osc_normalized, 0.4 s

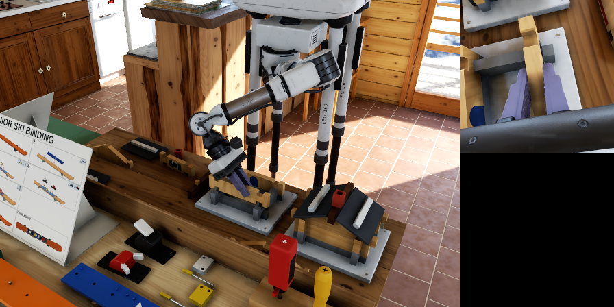R 737 122 73, 3 66 -75, 100 -5 0, 15. Base. Camera 1568 524 750, -75 -41 -52, -48 88 0

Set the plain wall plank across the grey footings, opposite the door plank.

[-0.001, -0.003, -0.058, 0.000, 0.000, 0.000, 0.99, 0.000, 0.000, 0.000]
